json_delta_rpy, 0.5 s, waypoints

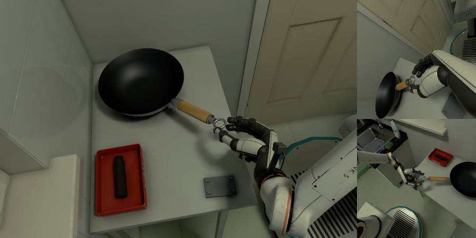R 545 -171 938, 47 -84 -27, -85 -34 -41, 35, tips 21 38 177, 34 94 178, 9 95 178, -14 58 90, -31 56 82. Base. Camera 753 179 1611, -12 -53 -84, -94 33 -8

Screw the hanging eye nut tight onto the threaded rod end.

{"arm": {"position": {"x": 3.2, "y": -3.0, "z": -0.6}, "rotation": {"roll": -31.1, "pitch": 52.8, "yaw": 1.2}, "thumb": {"thumb_x": -0.2, "thumb_y": -0.4, "thumb_z": -0.8}, "index": {"index_x": 0.0, "index_y": -0.6, "index_z": 0.2}, "middle": {"middle_x": 0.0, "middle_y": 0.9, "middle_z": 0.0}, "ring": {"ring_x": 0.0, "ring_y": -1.1, "ring_z": 3.0}, "little": {"little_x": 0.1, "little_y": -1.0, "little_z": 2.6}}}
